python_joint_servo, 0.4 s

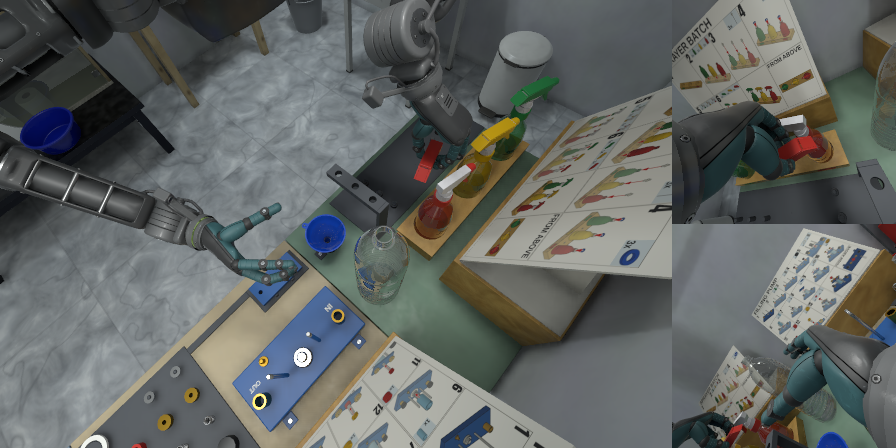R joints 79 97 -123 121 -99 -40 -101, 456 -340 232, 52 86 4, 86 -52 0, 95, tips 15 -8 124, 21 101 126, 4 102 125, -13 102 121. L joints 92 12 -96 91 60 -88 97, 548 -47 221, -7 -2 -100, -96 -26 8, 18, tips 15 -29 124, 24 -62 125, 7 -62 125, -10 -42 56. Torso joints 378. Base. Camera 693 -392 710, -34 24 -91, 73 68 -9
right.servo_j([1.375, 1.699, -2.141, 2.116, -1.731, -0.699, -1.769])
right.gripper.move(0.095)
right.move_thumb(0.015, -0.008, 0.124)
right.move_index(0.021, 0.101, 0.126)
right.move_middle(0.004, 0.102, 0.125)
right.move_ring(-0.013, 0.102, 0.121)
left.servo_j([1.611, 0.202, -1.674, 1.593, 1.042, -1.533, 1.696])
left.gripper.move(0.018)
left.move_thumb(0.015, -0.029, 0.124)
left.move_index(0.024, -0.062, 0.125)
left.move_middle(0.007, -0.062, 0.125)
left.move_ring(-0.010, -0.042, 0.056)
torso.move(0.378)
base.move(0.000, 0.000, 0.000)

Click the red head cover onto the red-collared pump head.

right.servo_j([1.373, 1.695, -2.145, 2.112, -1.732, -0.705, -1.769])
right.move_thumb(0.016, -0.009, 0.124)
left.servo_j([1.629, 0.223, -1.629, 1.443, 1.117, -1.256, 1.132])
left.gripper.move(0.003)
left.move_thumb(0.016, -0.047, 0.119)
left.move_index(0.023, -0.052, 0.122)
left.move_middle(0.006, -0.052, 0.121)
left.move_ring(-0.010, -0.042, 0.057)
torso.move(0.379)
